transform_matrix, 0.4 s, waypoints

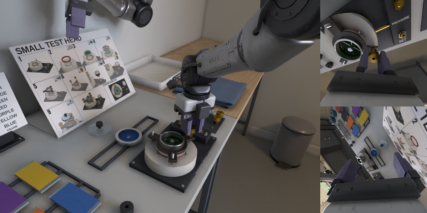R 374 43 314, 3 54 -84, 37 -79 -50, 94. L 36 273 102, 0 0 -100, -95 -32 0, 26. Base. Camera 204 797 464, -13 -87 -49, -99 11 6
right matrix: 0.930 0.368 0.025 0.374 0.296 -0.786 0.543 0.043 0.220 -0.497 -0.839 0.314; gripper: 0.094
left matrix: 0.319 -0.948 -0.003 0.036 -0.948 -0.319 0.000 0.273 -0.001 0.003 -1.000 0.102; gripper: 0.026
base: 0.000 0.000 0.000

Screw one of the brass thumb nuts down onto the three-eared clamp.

right matrix: 0.929 0.370 0.031 0.375 0.297 -0.791 0.535 0.042 0.223 -0.488 -0.844 0.315
left matrix: -0.556 -0.831 -0.002 0.037 -0.831 0.556 0.003 0.273 -0.001 0.003 -1.000 0.102; gripper: 0.015
